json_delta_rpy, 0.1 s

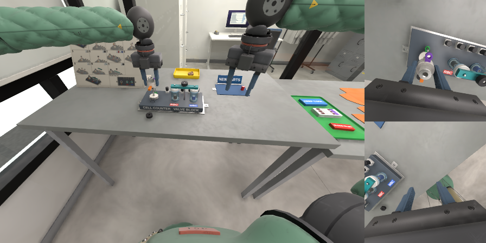R 477 -266 1022, 0 0 -100, -70 -71 0, 56. L 677 31 974, 0 0 -100, -25 -97 0, 41. Camera 141 -17 1229, 71 -12 -69, -17 -99 0

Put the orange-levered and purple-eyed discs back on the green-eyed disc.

{"left": {"position": {"x": 0.7, "y": 0.4, "z": -5.2}, "grip": 0.30}}
